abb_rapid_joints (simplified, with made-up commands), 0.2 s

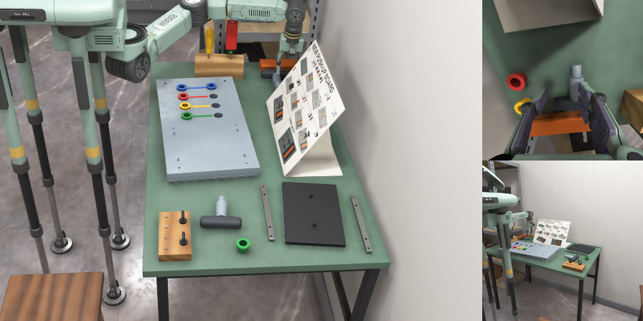R joints -57 98 88 73 88 95 82, 803 242 81, 0 10 -100, -99 12 1, 54. Torso joints 607. Base. Camera 376 -1622 1197, 11 76 -64, 99 -10 6
MoveAbsJ [-57.4,98.0,88.3,72.8,88.4,95.5,81.8], v10, fine, tool0;
g_MoveTo 54.4;
Set_torso [606.6];
Set_base [0.0,0.0,0.0];

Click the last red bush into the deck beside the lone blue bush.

MoveAbsJ [-46.7,97.6,90.3,55.5,90.7,93.9,90.6], v400, fine, tool0;
